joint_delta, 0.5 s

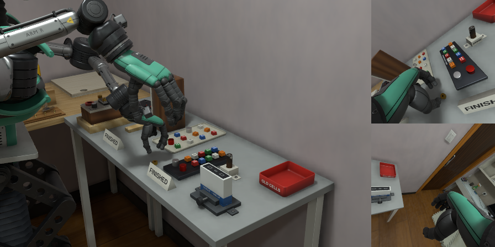R joints 84 138 -54 139 90 -74 48, 261 -479 343, 1 -1 -100, 77 -63 1, 60, tips 15 9 124, 21 84 125, 4 84 125, -12 85 122, -27 87 109. L joints 81 10 -101 101 38 -94 112, 428 -67 60, 0 1 -100, -96 -27 0, 30, tips 15 -24 124, 24 -69 125, 7 -70 125, -10 -41 66, -22 -39 60. Torso joints 264. Base. Camera -43 -1186 645, 43 82 -39, 88 -47 -3

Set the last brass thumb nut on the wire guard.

R500500500500500500500501t500499500i500500500m500500500r500500500l500500500 L487500490491484512506500t500500500i500500500m500500500r500501501l500501500 B500500500
